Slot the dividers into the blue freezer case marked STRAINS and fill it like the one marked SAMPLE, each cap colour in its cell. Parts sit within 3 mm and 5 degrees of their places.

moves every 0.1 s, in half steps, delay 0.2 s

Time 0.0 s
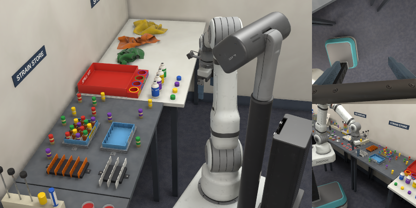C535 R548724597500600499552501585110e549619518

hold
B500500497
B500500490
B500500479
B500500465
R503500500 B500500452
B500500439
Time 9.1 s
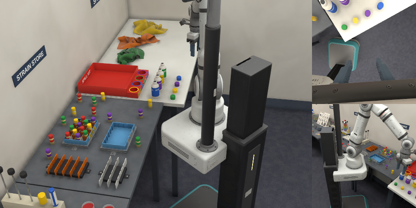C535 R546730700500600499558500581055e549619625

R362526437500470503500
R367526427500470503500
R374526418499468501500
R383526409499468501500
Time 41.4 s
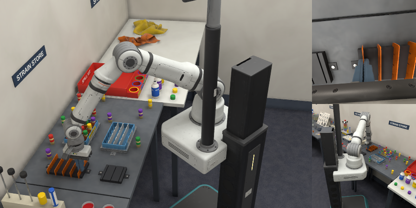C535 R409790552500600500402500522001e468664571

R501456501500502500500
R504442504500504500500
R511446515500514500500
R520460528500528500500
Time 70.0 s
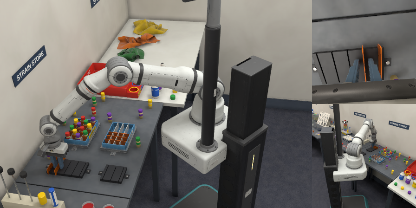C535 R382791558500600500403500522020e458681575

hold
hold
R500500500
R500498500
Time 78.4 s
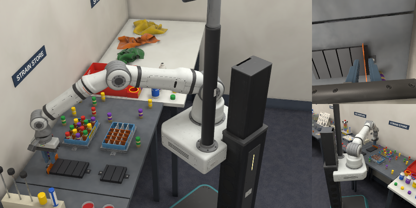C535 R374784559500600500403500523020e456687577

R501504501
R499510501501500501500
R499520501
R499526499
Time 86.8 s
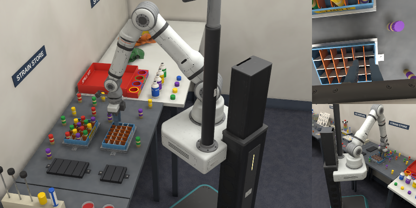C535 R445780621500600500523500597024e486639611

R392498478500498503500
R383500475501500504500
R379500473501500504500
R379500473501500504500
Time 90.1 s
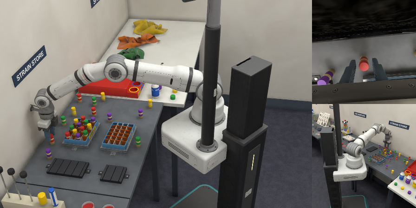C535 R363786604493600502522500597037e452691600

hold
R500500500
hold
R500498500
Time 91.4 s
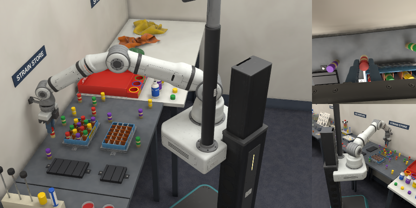C535 R368773603493600502523500597021e456680600

R610464483
R614482481
R617496482
R617500482
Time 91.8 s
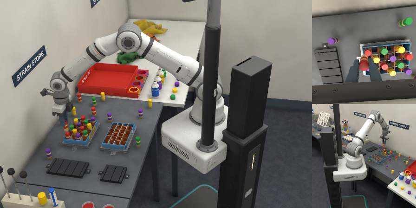C535 R385763600492600502523500597021e469657598

R615508480499500499500
R615518480
R607532483
R590540485
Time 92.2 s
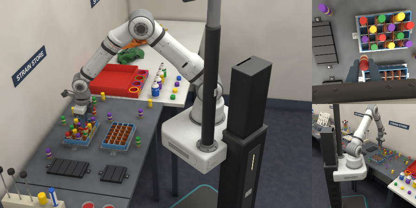C535 R413764596492600501523500597021e482642596

R568540488
R546530493
R524518497
R510508499
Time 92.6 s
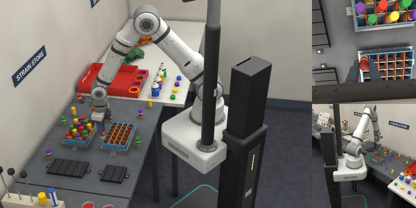C535 R430772593493600501523500597021e487637594

hold
hold
R500498500
hold
hold
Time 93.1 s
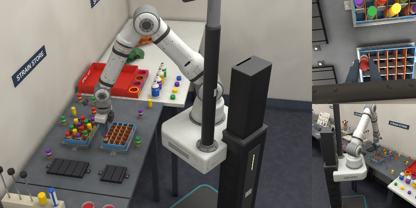C535 R432773593493600501523500597021e487637594

R500504503
R501508504
R500516503
R500520500
R500526500
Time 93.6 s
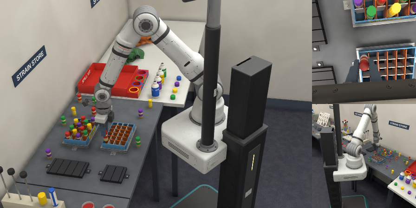C535 R432774593493600501523500597021e486638594

R500530500
R500528500
R500524500
R500516500
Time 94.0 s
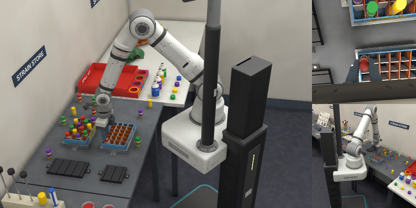C535 R432779593493600501523500597021e483641594

R500510500
R500504500
hold
hold
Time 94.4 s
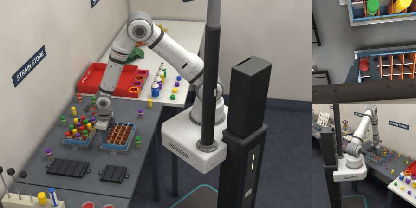C535 R432783593493600501523500597021e480643594

R500500500500500500516
hold
hold
hold
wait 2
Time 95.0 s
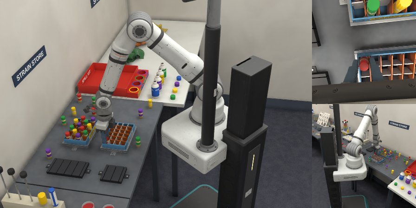C535 R432783593493600501523500597030e480643594

R500494500
R500484500
R501472499
R503460500
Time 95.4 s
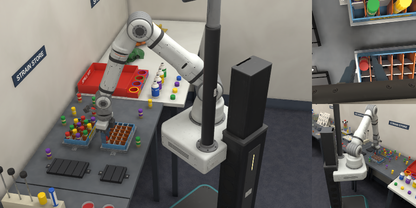C535 R432783593493600501523500597037e480643594

R511460500
R525472501500500497500
R548488502
R572496501499500496500
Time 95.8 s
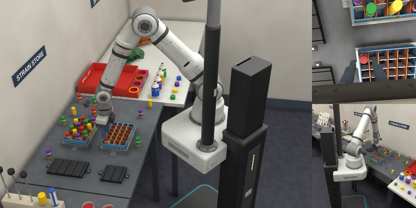C535 R434775593493600501523500597037e485639594

R595500502499500496500
R609500502499500493500
R609506502499500493500
R595518502500500494500
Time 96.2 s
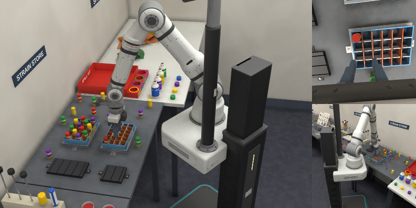C535 R450774594496600501523500597037e492634594

R572524501499500496500
R547522500
R525514501500500497500
R511508500
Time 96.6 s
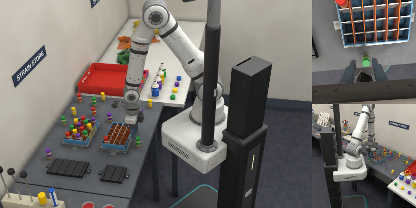C535 R468778594499600500523500597037e496631595

R503502500
hold
hold
R499506501
R499514501
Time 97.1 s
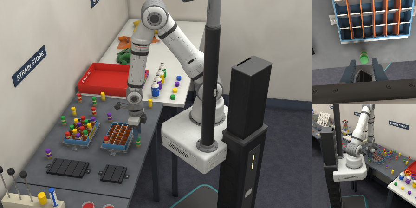C535 R470779594500600500523500597037e495632595

R499524501499500501500
R499528501
R499526501
R499518501
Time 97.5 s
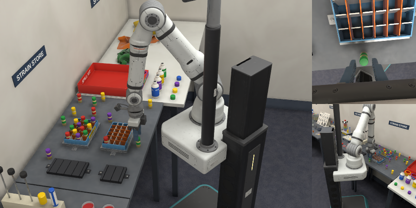C535 R470782594500600500523500597037e492634595

R500508500
hold
hold
R500500500500500500479
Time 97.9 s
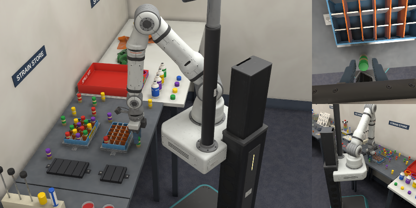C535 R470786594500600500523500597037e488637595

hold
hold
hold
hold
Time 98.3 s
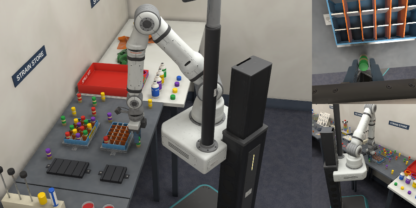C535 R470786594500600500523500597022e488637595

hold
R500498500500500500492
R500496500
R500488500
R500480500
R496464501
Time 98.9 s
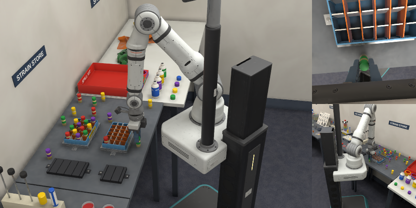C535 R470786594500600500523500597021e488636595

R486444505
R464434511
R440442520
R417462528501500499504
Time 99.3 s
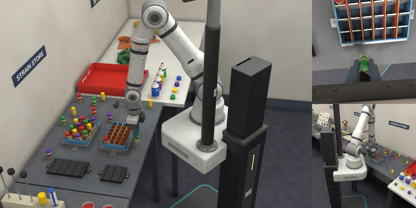C535 R468777595500600500523500597021e495631595

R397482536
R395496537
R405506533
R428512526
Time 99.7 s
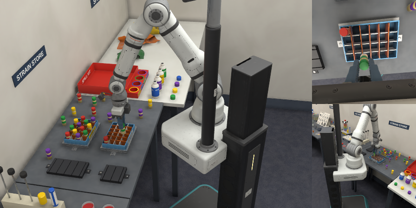C535 R450770601500600500523500597022e497630598

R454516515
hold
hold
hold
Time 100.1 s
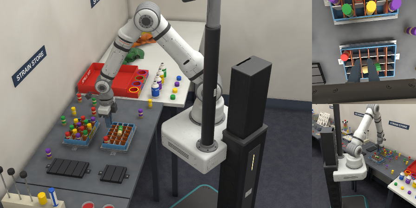C535 R437772606501600500523500597015e488637601

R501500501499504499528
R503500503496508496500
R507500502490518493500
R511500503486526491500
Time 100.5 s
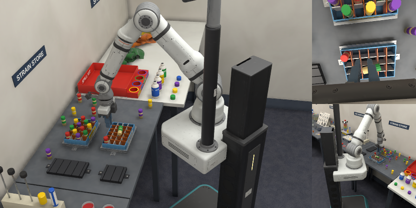C535 R436772606501600499525500597015e487637602

R515500505483532488500
R517500506481538485500
R515498505478542485500
R514498506478542485500
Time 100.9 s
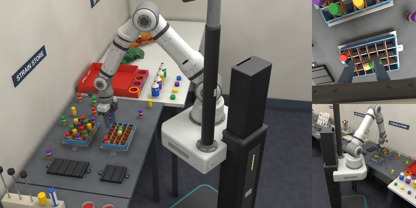C535 R439772607507599488544507590043e487638605

R515498508479542484500
R515498505479540484500
R515498505478540485500
R514498506478542485500
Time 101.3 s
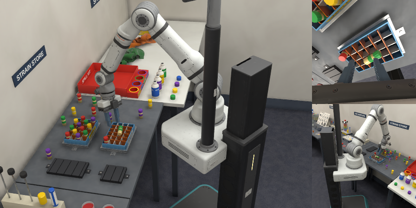C535 R442772608512595470570513570043e486640612

R514498506479542484500
R513496505479542484500
R513496505478542485500
R512496508478542485500
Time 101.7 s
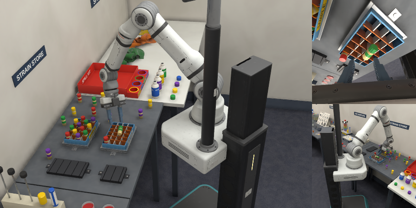C535 R444771609511588454587514547043e485642619

R512498508478540485500
R511498506481540485500
R508502506482536487500
R507508504485530490500
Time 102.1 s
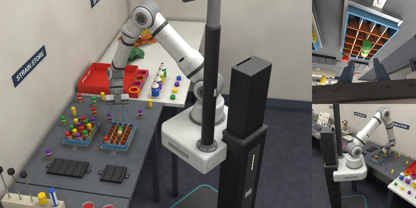C535 R447771610502578437599508513043e486644627

R504516504489520491500
R503516503493512496500
R501510501496506498500
hold
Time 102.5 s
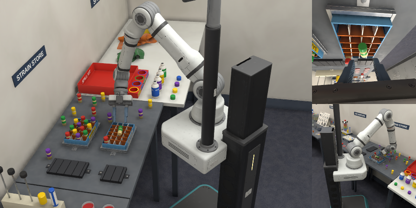C535 R448773611495571430600500494043e486647632

hold
hold
R501504499501496499500
R500510497501494499500
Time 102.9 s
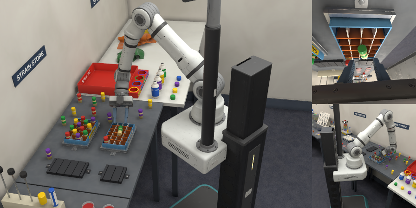C535 R448774611494570429600500492043e485648634

R499518496501490501500
R499526496501486501500
R499530496500488500500
R499528499
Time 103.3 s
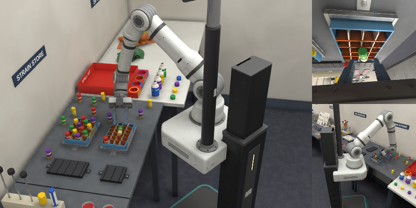C535 R448776611497571430600500496043e483650634

R500522500
R501514501
hold
hold
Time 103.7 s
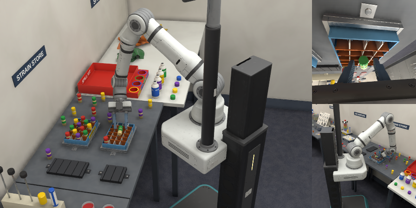C535 R448782610501571429600500501043e480655635

hold
R500500500500500500470
hold
hold
hold
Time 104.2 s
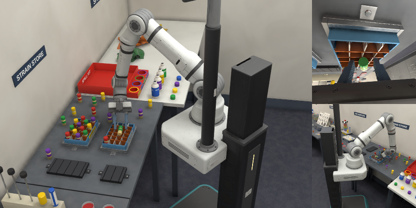C535 R448782611501571429600500501043e479656635

hold
hold
hold
hold
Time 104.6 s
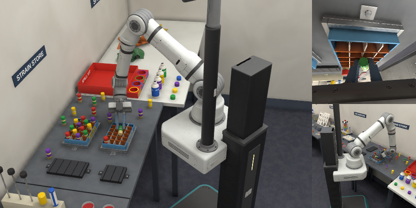C535 R448782611501571429600500501021e479656635

R500494500
R500488500
R500482500
R500482500
R500476500
R500466500
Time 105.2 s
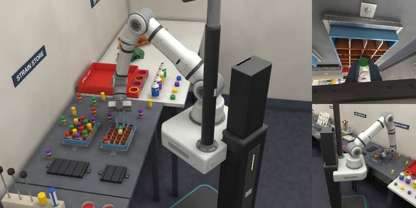C535 R448780611501571429600500501021e480654634

R501464499
R501472499
R500484500503500500500
R500492506506498503500
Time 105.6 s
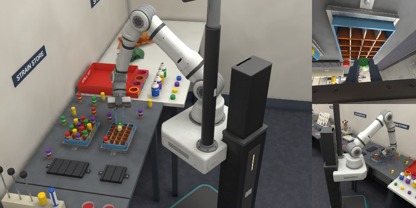C535 R448774611501571430600500501021e483650633

R501494510511494506500
R501492516518488511500
R501486521526484517500
R502484528532482520500
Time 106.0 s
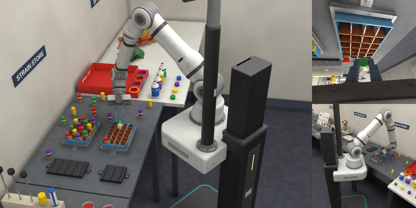C535 R448772611500573432600501502021e486647631

R502482534537478523500
R500484538543476523500
R500484541547474527500
R501484543549472529500
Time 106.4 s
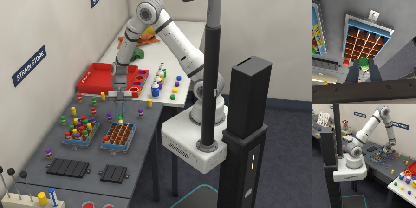C535 R449769617497587450598513518021e492639625

R500486544551470529500
R497488547553470530500
R497492541547474527500
R499496531536480521500
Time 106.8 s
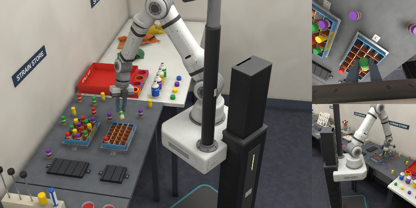C535 R449766626486597481588521543021e501630618

R496500523526484517500
R498500518522488512500
R501500513515492508500
R501500507
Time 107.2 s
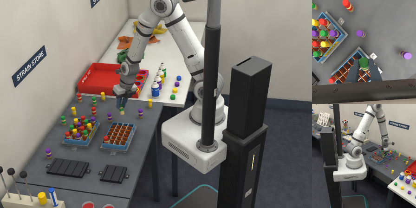C535 R448765633471595505576520562021e505627614

R500502503501498501500
R501502501
hold
hold
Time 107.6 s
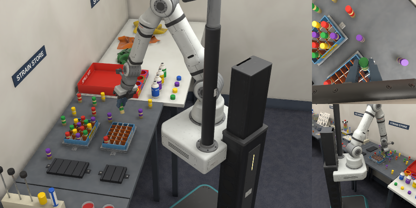C535 R448765635468594511573517566021e505627614

hold
R501502504503502500500
R500506506507502502500
R498512513511504503500
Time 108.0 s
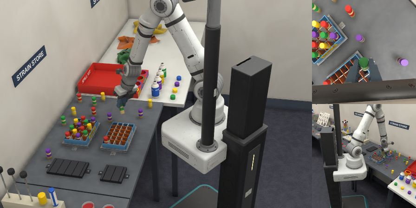C535 R448765635468594511573517566021e505627614

R499518517517504503500
R501524521520506504500
R501528524524506505500
R500532527525506507500
